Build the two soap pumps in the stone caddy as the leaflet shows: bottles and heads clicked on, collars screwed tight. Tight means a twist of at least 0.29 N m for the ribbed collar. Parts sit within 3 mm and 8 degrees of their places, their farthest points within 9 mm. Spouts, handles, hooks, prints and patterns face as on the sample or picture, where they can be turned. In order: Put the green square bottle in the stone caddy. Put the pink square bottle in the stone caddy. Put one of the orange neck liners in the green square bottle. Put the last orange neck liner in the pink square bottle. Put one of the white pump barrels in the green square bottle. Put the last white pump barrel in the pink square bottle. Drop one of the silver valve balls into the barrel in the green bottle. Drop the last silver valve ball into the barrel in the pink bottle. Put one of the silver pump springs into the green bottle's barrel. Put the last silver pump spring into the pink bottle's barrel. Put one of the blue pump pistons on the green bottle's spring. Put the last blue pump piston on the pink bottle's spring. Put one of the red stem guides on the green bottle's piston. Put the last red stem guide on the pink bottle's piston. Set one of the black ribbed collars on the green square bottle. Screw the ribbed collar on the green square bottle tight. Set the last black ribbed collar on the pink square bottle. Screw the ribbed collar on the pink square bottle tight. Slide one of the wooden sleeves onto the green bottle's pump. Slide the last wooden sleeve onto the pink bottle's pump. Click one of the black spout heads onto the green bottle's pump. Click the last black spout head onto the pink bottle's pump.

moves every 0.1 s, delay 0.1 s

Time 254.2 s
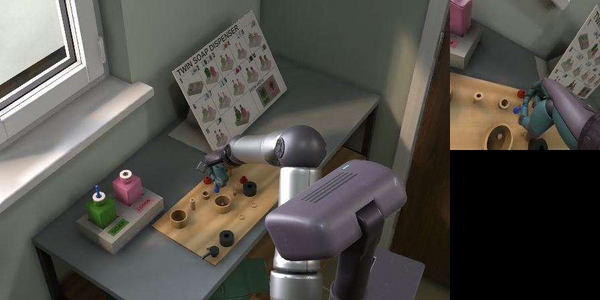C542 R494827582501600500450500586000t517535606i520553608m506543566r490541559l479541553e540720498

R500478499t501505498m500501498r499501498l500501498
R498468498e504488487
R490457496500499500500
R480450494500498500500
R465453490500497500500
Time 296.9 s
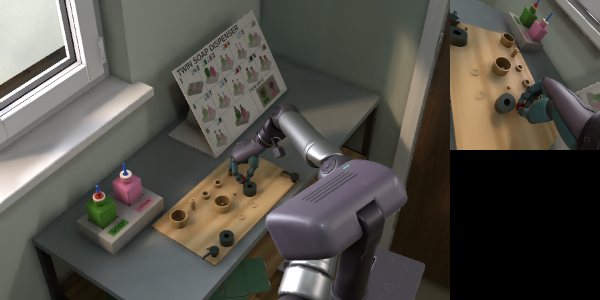C542 R514830590500600500400500495003t515538625i524557625m506556626r490540559l479540554e566756514

R500494498t500510497r500501498l500501498
R498487498
R492474496500502500500
R482465494500504500500r499502499l500501499
R467460489500508500500e495471490
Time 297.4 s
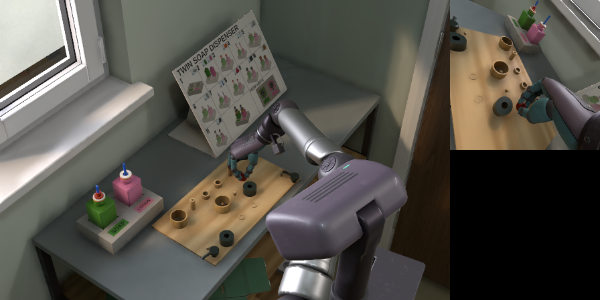C542 R513825590500600500400500496003t515538625i524557625m506556626r490541557l479541552e566754513

R454461485500513500500
R447462483500517500500
R444463482500519500500
R443464482500520500500
R442464482500520500500
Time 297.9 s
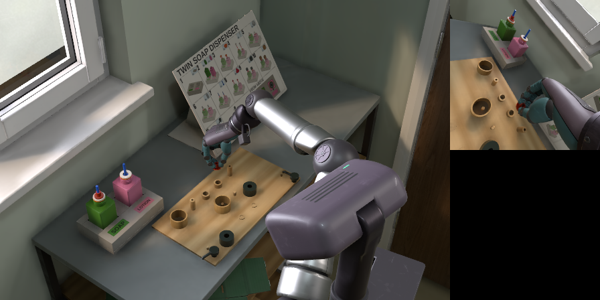C542 R493809584501600500402501517003t515538625i524557625m506556626r490542557l478542551e561739508

R443464481501520501500
R443463481501520501500
R443464481500520500500
R443464482500520500500
R443463482500520500500
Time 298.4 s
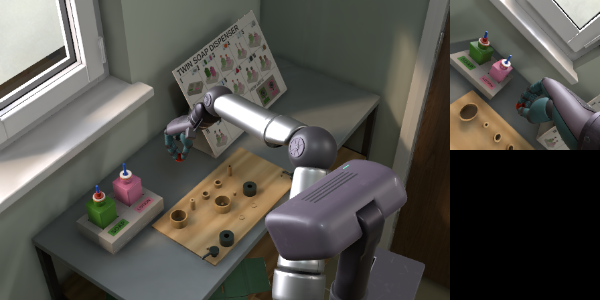C542 R468794576500600499411501545003t515538625i524557625m506556626r490542557l478542551e547722499

R443463481501520500500
R443462481501519500500
R444465482501518500500
R448478483500515501500
R455494485500511501500
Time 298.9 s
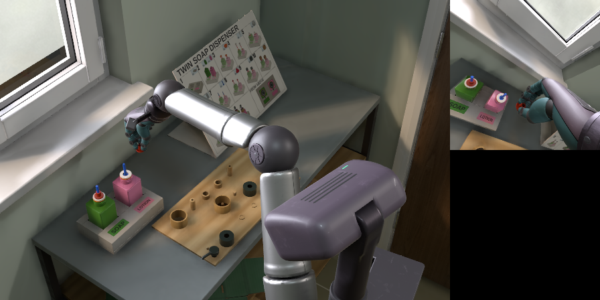C542 R444779569500600500427500568003t515538625i524557625m506556626r490542557l478542551e526713489

R471508490
R486514495
R496512498
hold
hold
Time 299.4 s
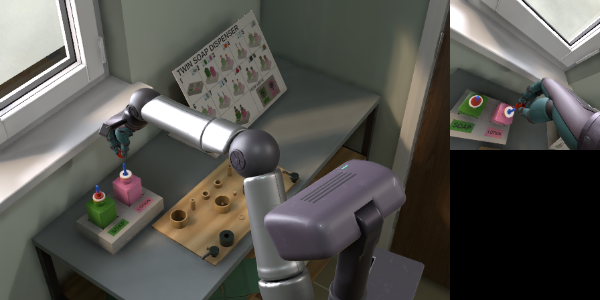C542 R434782566500600500432500573003t515538625i524557625m506556626r490542557l478542551e517714487

hold
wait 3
R502499500
Rt499510497
hold
hold
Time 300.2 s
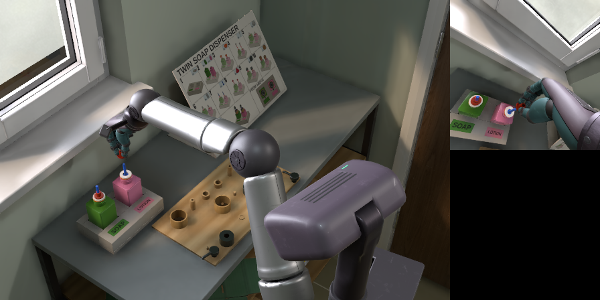C542 R434783566500600500432500573003t514538625i524557625m506556626r490542557l478542551e517714487

hold
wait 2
Ri499495498m500495497r500501499
hold
Rt500511496m500494497
R501502500503501500500
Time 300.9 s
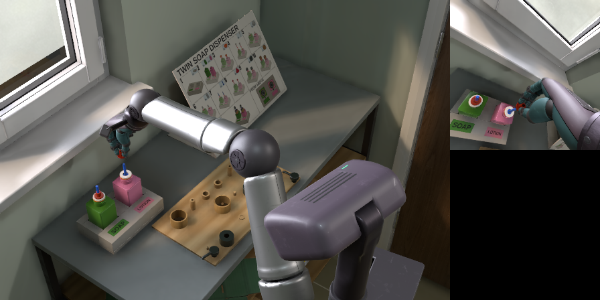C542 R434783566500600500432500573003t514538625i524557625m506556625r490543556l478542551e517714487

R502505500505501500500
R502509499505500500500t501511496i498494498
R502513499
R501512499t501512496
R500511499
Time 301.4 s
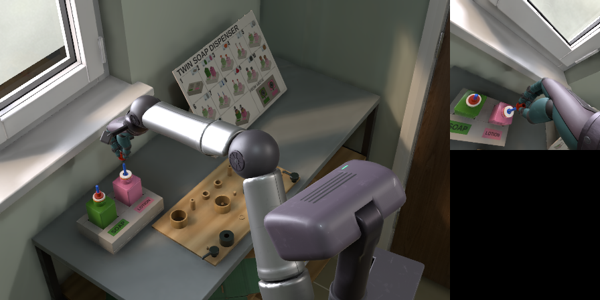C542 R434785567500600505432496574003t514538624i524557625m506556625r490543556l478542551e516713486

R500507499
R501506499
R501505499
R501504499
R501504499
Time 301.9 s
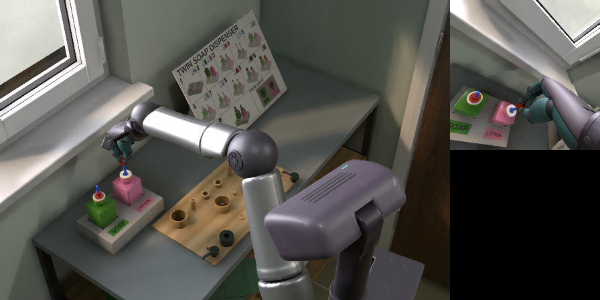C542 R434789567500600505432496573003t514538624i523557625m506556625r490543556l478542551e516713486

R501504499
hold
hold
hold
hold
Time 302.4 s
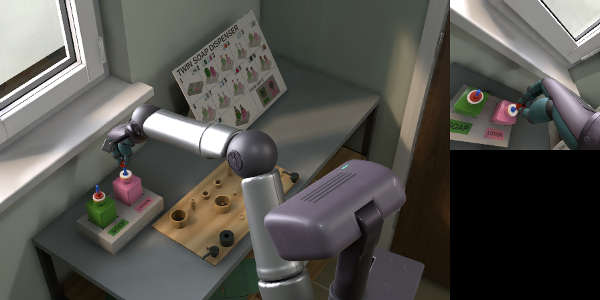C542 R434791567500600505432496573003t514538624i523557625m506556625r490543556l478542551e516714486

R501503499
R501508499500500501500
R501513499
R501516499
R500514499e500505506
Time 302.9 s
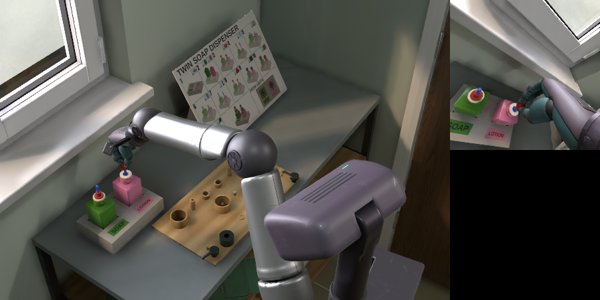C542 R434794567499600505432496573003t514538624i523557625m506556625r490543556l478542551e516714487

R499511499
R500507500499500499500t501510497i499495498
R501505500498500499500
R501503501496500497500
R500501500495500496500
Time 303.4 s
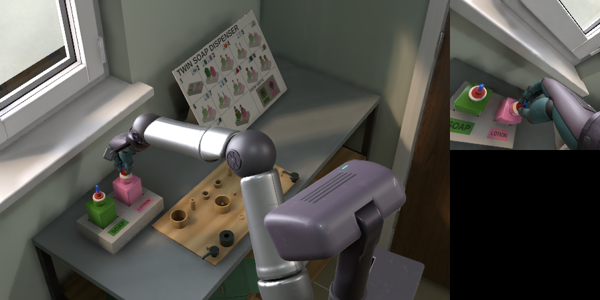C542 R434798567500600503432498573003t514538625i523557625m506555625r490543556l478542551e515716489

R499501500495500495500
R499501500495500495500i499495499m500496498
hold
R501501500
hold
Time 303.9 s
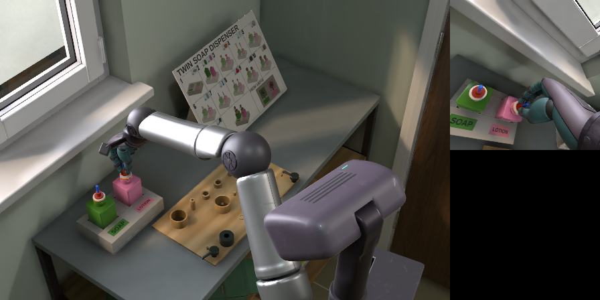C542 R434799567506600497432507573003t515538625i523557625m506556625r490543556l478542551e513719492

R501502500501500501500
R501503499503500503500t500511497m500495498
R502504498506500505500t501513496i499494498
R503505497506500506500t501514496m500494498
R503506497505500505500
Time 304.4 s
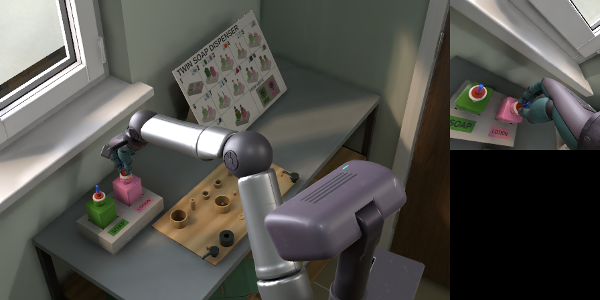C542 R434799567502600501432501573003t514538625i524556625m507555625r490543556l478542551e514718491

R503506497503500503500
hold
hold
hold
R501502499t501510497i499495498m499495498
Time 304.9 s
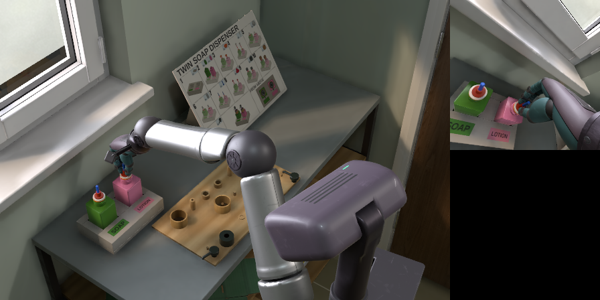C542 R434800567498600505432496573003t514538625i524556625m507556626r490543556l478542551e515716489

R501500499t500503499i500498499m500498499
Rt500499500i500501500m500501500
R501499499t500497500i500503500m500504500
R501495499t500495500i500505500m500505500
R501490499t500483499i501517500m500517500r500498504l500499504
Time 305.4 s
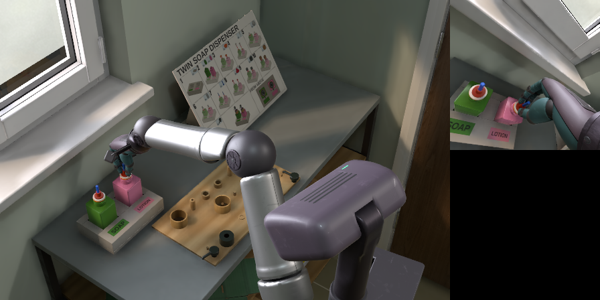C542 R434800566499600504432496573007t514536625i524558625m506558626r490543556l478542551e515716489

R501478499t501476499i500524500m500523500r500499503l500499503
R503469498t501482499i499517500m500518500r500498507l501498506
R514467493500499500500l500499503
R527474487500496500500t500498500r500500504l500500503
R541491481500492500500r500500502l500500502
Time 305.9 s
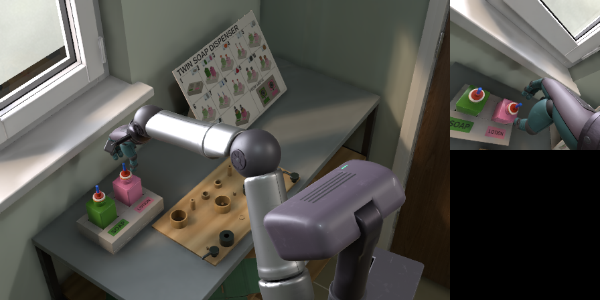C542 R436790565499600504432496573052t515514624i523580625m507581626r490540563l478540557e517713487

R549507476499488500500r500500502
R554518474499486500500m500499500
R555522473499484500500r500500502l501500501
R556523473499484499500
R556523473498483499500e557505499
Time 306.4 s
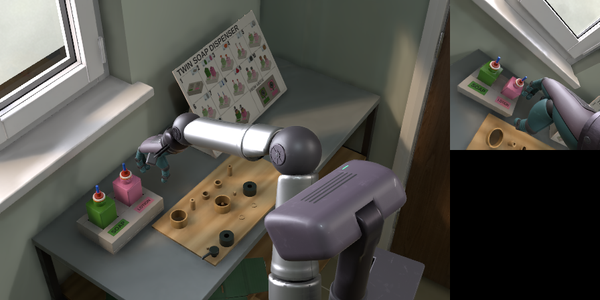C542 R457794555499600503419497559052t515513624i523580625m507580626r490541566l479540559e536708482

R555523473498483499500e558508499
R556523473498483500500e559512499
R556523473499484500500l500499501e557513496
R556523473499484499500e556516494
R555524473499484499500e553518492
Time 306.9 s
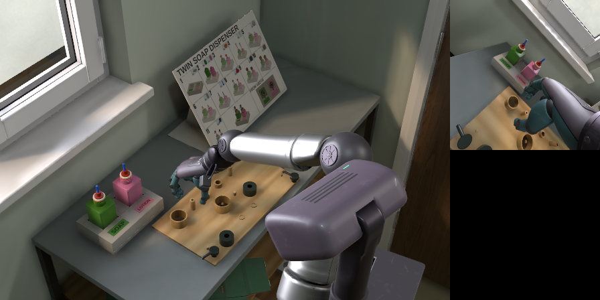C542 R481804544499600501408499538052t515513624i523580625m507580626r490541566l479539559e560711481

R553526474499484499500
R544531478499487500500
R533535483499490500500
R519532490
R509524495
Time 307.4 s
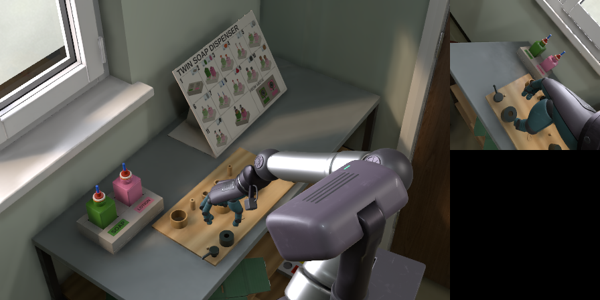C542 R500817535499600500402499519052t515513624i523580625m507580626r490541566l479539560e580719479

R504514498
R501506498
hold
hold
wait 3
R499500500
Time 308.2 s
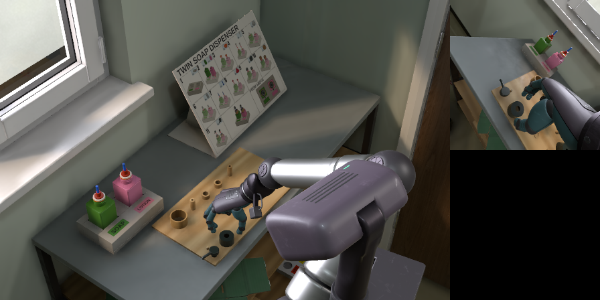C542 R502822534500600500402500518052t515513624i523580625m507580626r490541566l479539560e582722481

hold
hold
hold
R499506499
R499513499
R499517499
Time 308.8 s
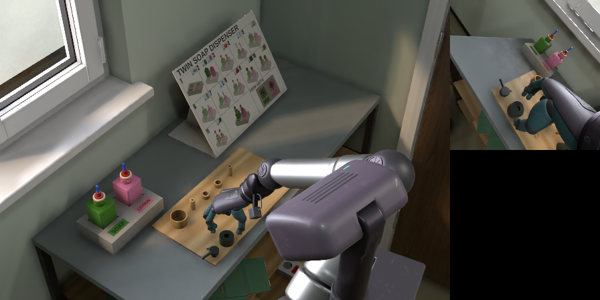C542 R501823534500600500402500519052t515513624i523580625m507580626r490541566l479539560e582723481

R499516499
R500513499
R500509499
R500505499
hold
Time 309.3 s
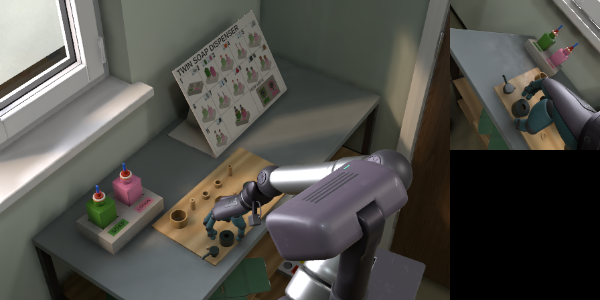C542 R501829534500600500402500518052t515513624i523580625m507580626r490541566l479539560e582726485

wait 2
Rt500505500i500495500m500494500
hold
Rt500505500i500495500m500494500
Rt500504500i500495500m500494500
Rt500504500i500495500m500494500
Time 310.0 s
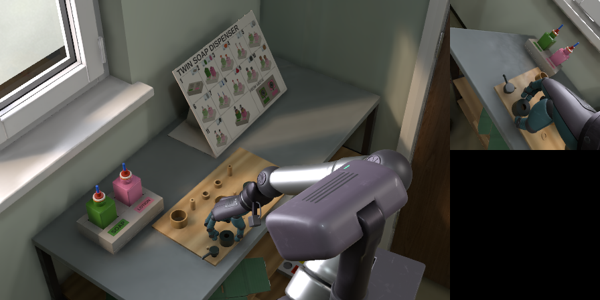C542 R501829534500600500402500518042t515518624i523576625m507574626r490541566l479539560e582726485

Rt500504500i500495500m500494500
Rt500501500i500495500m500499500
Rt500499500i500495500
Rt500502500i500499500m500498499
Rt500510498i500498499m500494498r500500499l500501499
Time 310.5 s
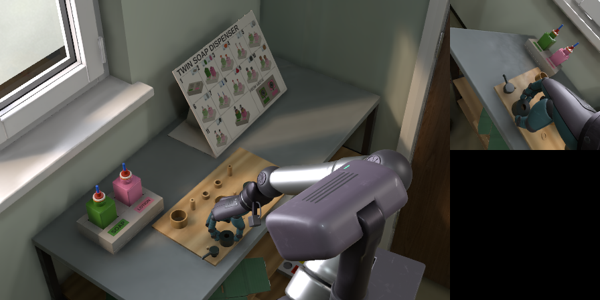C542 R501829534500600500402500518035t515519625i523569626m507570626r490541566l479539560e582726485

Rt501516497i500496499m499492498r500500497l501500497
hold
Ri499494499r500500497l501501497
Rm500492497r500500497l501501497
hold
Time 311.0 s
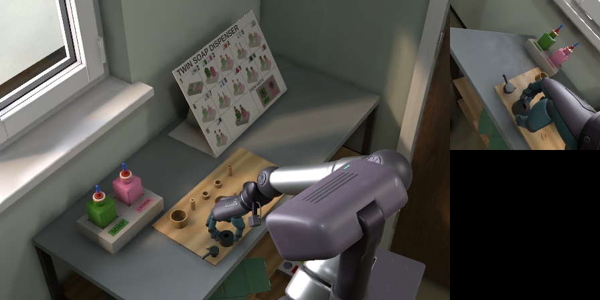C542 R501829534500600500402500518032t515521624i524569625m506568626r490540563l479539557e582726485

Rt501514497i499494498r500500497l500500498
Rr500500497l500500498
Rt501515497l500500498
Ri500493499r500501497l500501498
R500497500t500516497
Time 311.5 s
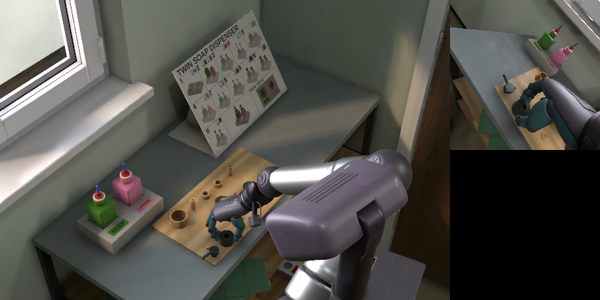C542 R501829534500600500402500518032t515521624i523569625m506568625r490540559l479540553e582726485

R500491500m500491498l500501499
R495481500500499499500i499493498m500491497r500501499l500501499
R486470501500497499500t501517496
R471464503500494500500
R456463505500490500500r499501499
